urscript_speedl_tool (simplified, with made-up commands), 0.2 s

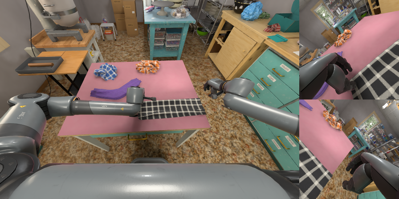R 376 489 410, 18 97 15, -18 -11 98, 30, tips 17 24 123, 26 70 124, 6 70 124, -15 71 121. L -53 545 387, -1 100 2, 2 2 -100, 30, tips 17 -23 124, 26 -70 124, 6 -70 125, -15 -71 121. Base. Head 0 54. Camera 703, 0 81 58, 100 0 0

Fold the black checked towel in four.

right: speedl(in_tool([0.111, 0.018, 0.094, 0.21, 0.47, 0.23]), a=5)
right: rq_move(175)
right: set_thumb([0.000, 0.000, 0.000])
right: set_index([0.000, 0.000, 0.000])
right: set_middle([0.000, 0.000, 0.000])
right: set_ring([0.000, 0.000, 0.000])
left: speedl(in_tool([0.000, 0.000, 0.000, 0.00, 0.00, 0.00]), a=5)
left: rq_move(174)
left: set_thumb([0.000, 0.000, 0.000])
left: set_index([0.000, 0.000, 0.000])
left: set_middle([0.000, 0.000, 0.000])
left: set_ring([0.000, 0.000, 0.000])
set_base([0.000, 0.000, 0.00])
set_head([0.00, 0.00])
